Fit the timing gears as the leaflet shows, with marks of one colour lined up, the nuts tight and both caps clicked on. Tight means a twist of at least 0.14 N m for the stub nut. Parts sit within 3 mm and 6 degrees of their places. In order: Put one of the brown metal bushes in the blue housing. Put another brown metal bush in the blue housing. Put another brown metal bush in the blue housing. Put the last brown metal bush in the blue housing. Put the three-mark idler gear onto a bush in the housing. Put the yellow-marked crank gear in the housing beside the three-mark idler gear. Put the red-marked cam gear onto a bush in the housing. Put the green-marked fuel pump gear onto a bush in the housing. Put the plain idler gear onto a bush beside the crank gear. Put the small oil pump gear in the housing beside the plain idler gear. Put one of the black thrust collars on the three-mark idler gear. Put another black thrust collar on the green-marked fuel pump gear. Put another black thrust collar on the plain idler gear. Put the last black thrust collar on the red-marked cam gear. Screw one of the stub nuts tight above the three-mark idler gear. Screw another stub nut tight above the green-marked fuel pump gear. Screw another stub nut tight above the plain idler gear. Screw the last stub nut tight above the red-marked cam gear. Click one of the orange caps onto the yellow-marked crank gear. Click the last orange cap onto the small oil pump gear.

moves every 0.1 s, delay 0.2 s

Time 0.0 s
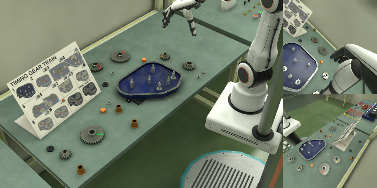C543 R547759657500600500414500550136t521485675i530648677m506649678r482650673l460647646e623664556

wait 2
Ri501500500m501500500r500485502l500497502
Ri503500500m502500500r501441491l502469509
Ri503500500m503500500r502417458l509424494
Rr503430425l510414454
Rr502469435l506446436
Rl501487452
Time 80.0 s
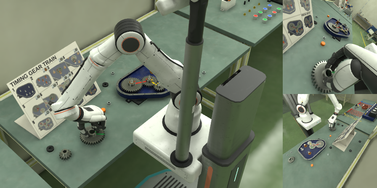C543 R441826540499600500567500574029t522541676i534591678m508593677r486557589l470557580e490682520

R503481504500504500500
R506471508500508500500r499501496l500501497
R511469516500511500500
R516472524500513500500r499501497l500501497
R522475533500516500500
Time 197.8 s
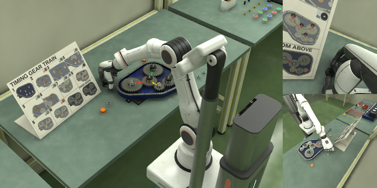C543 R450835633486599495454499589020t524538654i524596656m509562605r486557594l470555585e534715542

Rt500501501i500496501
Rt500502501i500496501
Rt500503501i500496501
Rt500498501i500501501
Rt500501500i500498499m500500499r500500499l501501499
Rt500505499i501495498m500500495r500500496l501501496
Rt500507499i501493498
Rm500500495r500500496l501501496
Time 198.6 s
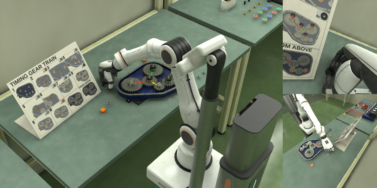C543 R450835633486599495454498589015t524540653i525591655m509561605r486557593l470555585e533715542

Rt500507499i501492498m500500495r500500496l501501496
Rt501507499r500500496
Rm500500496r500501496l500501497
Rt501508499m500500496r499501496l500501497
hold
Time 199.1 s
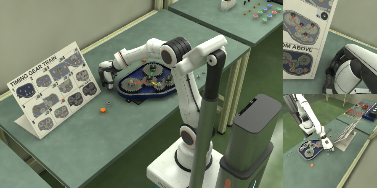C543 R450835633486599495454499589013t524541653i525590655m509562597r486557587l470557579e533715542

Rm500500496r499501496l500501497
hold
Rm500501497r500502498l500501498
R501505499
R501500499m500502499r500502499
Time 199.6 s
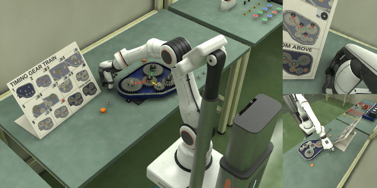C543 R450835633486599494454499589013t524542653i525590655m509562592r486558582l469559574e533715542

R501495499
R501492499
R501490499
R501490500i501493498r499501499l500500499
R500489500t500505498i500497500m500500499
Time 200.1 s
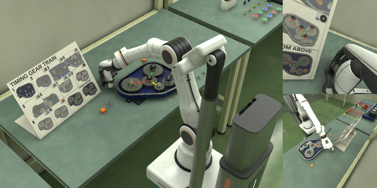C543 R450833632487599494454499589013t525542655i525588655m509564589r486560580l469559573e534715542

R501492499
R501496499m500500501l501500501
Rr500500501
hold
R501498499
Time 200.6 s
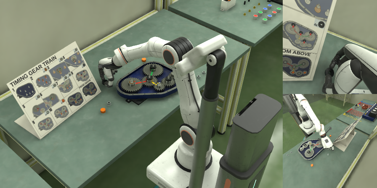C543 R450830632487599494454499589013t524542655i525588656m509564589r485561579l469560572e535714540

R502490499
R505479499499500499500
R516463497497500499500
R528454493496500499500t501506497i501496498r500500499
R541456490496500499500t501505498i501497499m500500499
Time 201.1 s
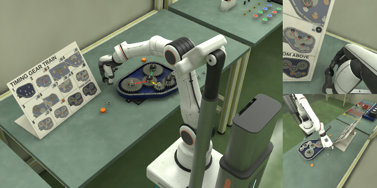C543 R451824632488599493454500589013t524542655i525588656m509564590r485561580l469560573e537713538

R551467487496500498500t501506497i501496498l500500499
R556482485495500498500t500507497i500495498
R555494485495499498500t500508497i500494498
R542508489496499498500t500509496i501493498l501500500
R525517494496500498500t501510496
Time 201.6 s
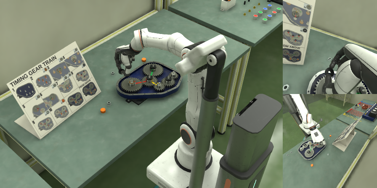C543 R477806625489599487455506589013t525542655i525588656m509564589r486561580l468560572e552707523

R512517497
R505511499t501508496i501494498r500501499
Rt501509496i501493498
R501501499t501506497i501496499
Rt500504498i500497500
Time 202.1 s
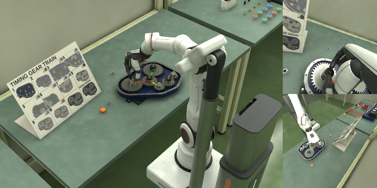C543 R487813623490598483455511588013t525542655i525588656m509564589r486561579l469560572e555707521

Ri500497499r500500501
Rm500500501
R500501500500500502500l501500501
R500503500500500504500
R501503500
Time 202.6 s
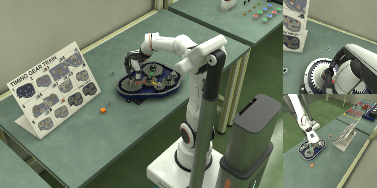C543 R487813623490598483455511588013t524542655i525589657m509564590r486561580l469560572e554707521

R501503500t501505498
R500504500
R500505499t500505498
R500507499
R501510500
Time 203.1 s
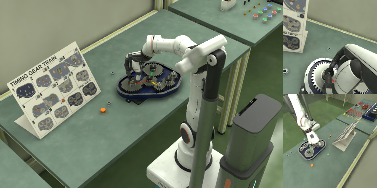C543 R487816623488598483454510588013t525542655i525589657m509564590r486561580l469560573e554707521

R501510500
R501508500
R500504499
R500501499
Rt501506498i501496499
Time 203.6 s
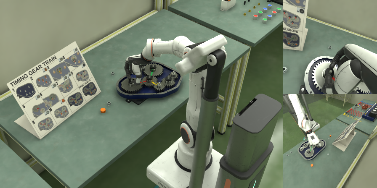C543 R487820623488598483454510588013t524542654i525589656m509564590r486561580l469560573e553707524

Rt501507497i501495498
Rt501505498i501496499r500500499
Rt500502500i500499500
R500500499t500499500i500501500r499500500
R500499499t500498500i500501500r500500501
R501498499t500497500i500502500r500500501
R501493500t499497500i499503500r501500500
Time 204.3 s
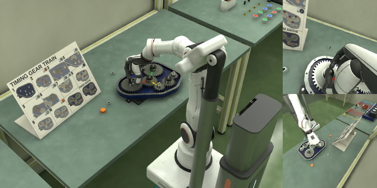C543 R487820623488598483454510588014t524541654i525590657m509564590r486561580l469560573e553707524

R499487502500499500500t499495500i499507500m500499502r500499501l500499502
R490477511502494499500m500499508r500499502l501497504
R480472522504488498500t500498500m500500508r500496506l500499503
R471482534505485497500m500500509r500496506l501497505
R466498541506484497500m499499507r500496506l501497505
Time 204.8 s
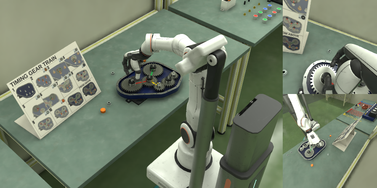C543 R484813626489598485449508586023t523536654i524597657m509563595r486560583l469557576e553707523

R464511543506484498500m499499506r500500503l501497505
R466518541506485499500r500500503l501500503
R469527536507485500500m500500502r500500503l501500502
R474532530507486501500r500500503l500501502
R484530520506489501500
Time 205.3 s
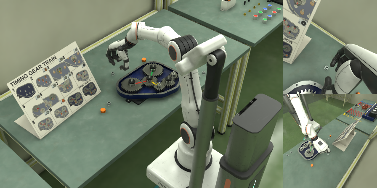C543 R466816649500600492426505567023t524536654i524597657m508562605r486556591l470555582e541715546

R493523509505493502500r499501502l500501501
R498515502504496502500
R501508500
R501504500
hold
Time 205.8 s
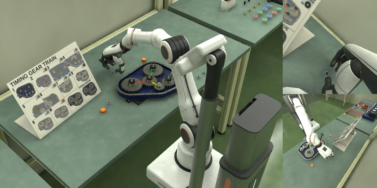C543 R459829656501600499416501554023t524536654i524597657m509562605r486557594l470555584e534723558

hold
hold
R500504498t500503500i500497499
R500509498t501505501i501495500
R500512499t501505500
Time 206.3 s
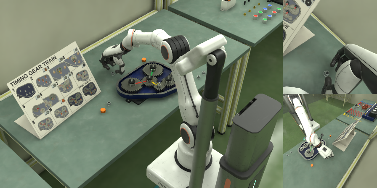C543 R459830657500600500416500555022t524536654i524597657m509562605r486557594l470555584e534723558

R500510499i500495500
R501506499i500495500
Rt500501500i500495500
Rt500502500i501495500
Rt500503500i501495500
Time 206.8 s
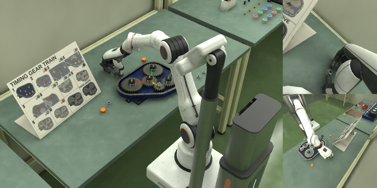C543 R459835656500600500416500555013t525541654i525590656m509562605r486557594l470555584e533724560

Rt500504500i501495500
Rt500504500i500495500
Rt500504500i500496500
Rt500503500i500496500
Rt500500499i500499500
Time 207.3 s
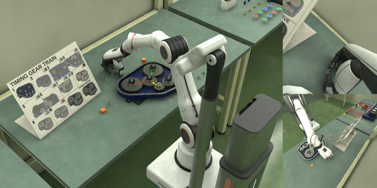C543 R459835656500600500416500555005t525546655i526583656m509562605r486557594l470555584e534725560

R500497499t500503498i500496498m500500497r500501497l500500498
R501491499t500507497i501493496m500500495r500500496l501500496
R505476498501498500500t501508497i502492496r500500496l501501496
R511461495501495500500t501509497i502491496m500500495r500500496l501501496
R523455488500493500500m500500496r500500496l501501496
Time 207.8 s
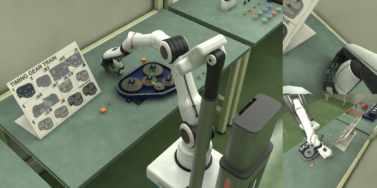C543 R460832656500600500416500554003t524547654i526582656m509562601r486557591l470556582e534724559

R536456481499491500500m500500496r500501496
R546463477499491500500t501509496m500500496r500501496l500501497
R550471474499491500500m500500496r500501496l500501497
R553480472498491499500m500500496r500501496l500501497
R555486472498491499500m500500496r500501497l500501497
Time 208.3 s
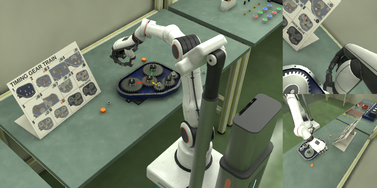C543 R474812649499600502410498543003t525547655i526581656m509562596r486557585l470557577e544715547

R556495472498491499500
R553503473498491499500m500502498r499502498l500501499
R539512479497493498500
R524517487497495498500
R512516494m500500499r500502499
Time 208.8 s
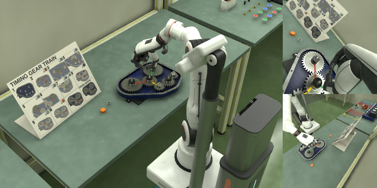C543 R506808633498600503404498526004t525547655i526581656m509563590r486559580l469559573e555709532

R505510498498498499500
R502504499
hold
R500499499500500499500
hold
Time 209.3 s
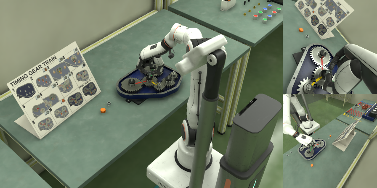C543 R510814631500600500403500522004t525547655i526581656m509564589r486561580l469559573e556709534

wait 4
R500500499
hold
hold
hold
R499501500502500502500
R499502500504500503500
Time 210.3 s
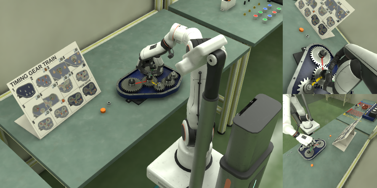C543 R510814631500600500403500522004t525547655i526581656m509564589r486561580l469559573e556709533

R500503499503500502500
R501503499
R500504500
R500505499
R500506499
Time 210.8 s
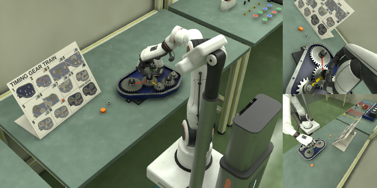C543 R510815631498600504403497522004t525547655i526581656m509564589r486561580l469559573e556709533

R500506499500501501500
R501503500500504501500
R500501500500509500500
R500501499500521499500
R501501499500532500500
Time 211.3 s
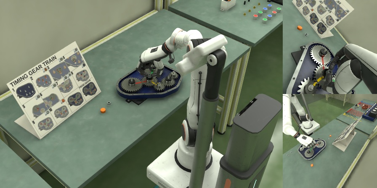C543 R510817631497600504404496527004t525547654i526581656m509564589r486561580l469559573e556709533

R501501499501531500500
R501501499501526500500
R500501499501523499500
R500501499501520499500
R500501499501512500500
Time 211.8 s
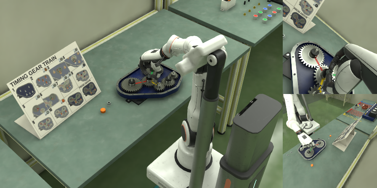C543 R510817631499600504429496570004t524547654i526581656m509564589r486561580l469559573e557707520

hold
Rt503510496i501493498
hold
Rt502508497i500495498
Rt500503499i500498499
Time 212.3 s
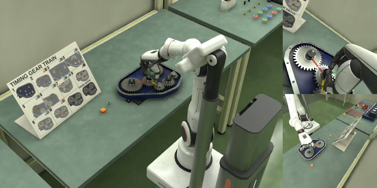C543 R511817631500600505440496580004t524547654i526581656m509564589r486561580l469559573e558706516

R500501499500499500500t499499500i500501500
R500501499498498500500t500498500
R500500499497496500500t500497500i500502500
R496500495497496500500t500497500i500502500
R494499490498497500500t500497500i500503500
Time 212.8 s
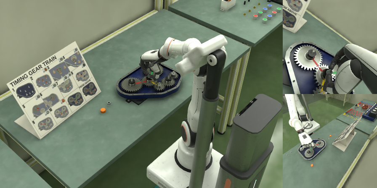C543 R510817631500600503438497578006t524545655i526582656m509564589r486561580l469559573e558706516

R500499488499498500500t500499500i500503499
R508499489t500501500i499504500m500499506r500497504l501498503
R518499500m500499508r500496505l501497505
R522500513i499501500m500499508r500496505l501497504
R509501525i499498500m500499505r500499503l501498503
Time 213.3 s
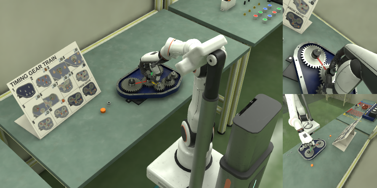C543 R511817626499600501434499575012t524543655i526590656m509563592r486559582l469558574e558706514

R491502529i499494499r500500502l501500502
R473501509i500496499m500500502r500500502l500500502
R474499489i500499500m500500503r500501504l500500502
R493499478t505509498r500500503l500500502
R518499480t505511497r500500503l501500502
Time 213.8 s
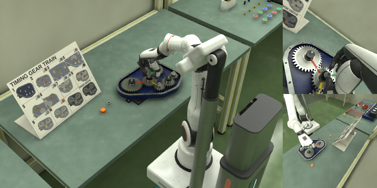C543 R509818634500600500434500575017t520537656i525589656m509562599r486557587l470556579e556707522

R530499494t502504499m500500502r500500502l501500502
R525500510t500500501m500500503r500500503l501500502
R507502521t499498501l500500502
R483501520i501492497
R470500507l500500501
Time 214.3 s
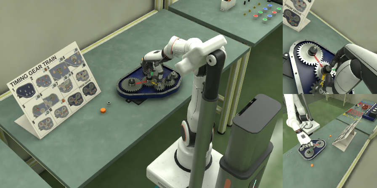C543 R515817630499600501434499575010t525545655i524593658m509561603r486557592l470555582e558706516

R474500489i500499500r500500501
R493500478t505508498i500501500
R517499480t504511497
R530499494t501503499m500501501
R526500510l501500501
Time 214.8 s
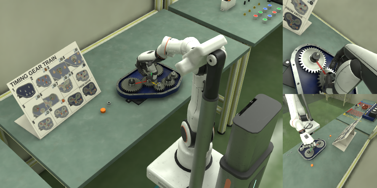C543 R506818629500600500434500575011t524542655i525588656m509561604r486557593l469555584e557706518

R507502522t499498501
R483502521i500491498
R471500507i500497499
R474499489i500499500
R493500478t505508498i500501500
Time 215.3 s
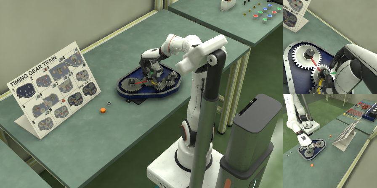C543 R510818634500600500434500575015t522539656i525589656m509562605r486557594l470555585e557707522

R517500479t505511497
R530500493t502504499
R526500510t500501500
R508502523t499499500i499493498
R483501521t499498500i500491497
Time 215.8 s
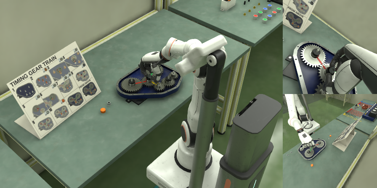C543 R513817628499600502434498575012t525546654i525597659m509562605r486557594l470555585e558706515

R470499507i500497499
R473499489i500499500
R493499478t506508499
R517499479t505511497
R530500493t501504499
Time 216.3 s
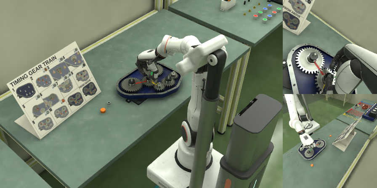C543 R506818630500600500434500575015t523539656i525589656m509562605r486557594l470555585e556707521

R526500510t499500500
R508502522
R484501521i501491497
R471500507i500497499
R471499491i500499500
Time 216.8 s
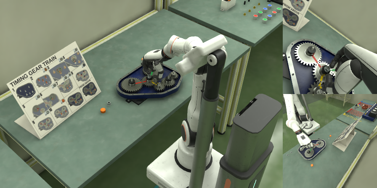C543 R514818631499600501434499575010t524545654i525590657m509562605r486557594l470555585e557706519

R479499488t506508498i500501500
Rt507513497
R498500500
Rt500501500
R502499498t499498500
